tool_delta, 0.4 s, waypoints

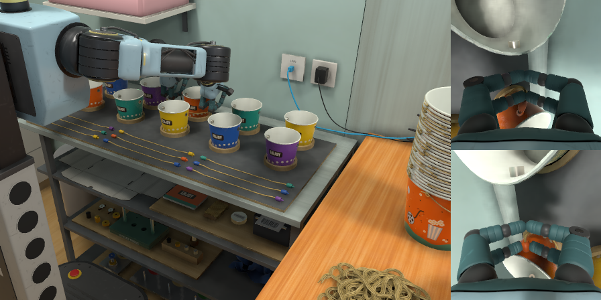R -25 636 1446, 18 86 48, -50 50 -71, 0, tips 19 -7 108, 19 7 108, -19 12 109, -19 -12 109. L -169 631 1541, 25 85 47, 51 -53 68, 0, tips 19 4 110, 19 -7 111, -19 -7 110, -19 6 109. Base. Camera 707, 0 50 87, 100 -1 0

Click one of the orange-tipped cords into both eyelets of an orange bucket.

R500500500500500500500t500500500i500499500m500497498r500503498 L501495498500502497500t500497498i500507495m500506496r500494496 B500500500
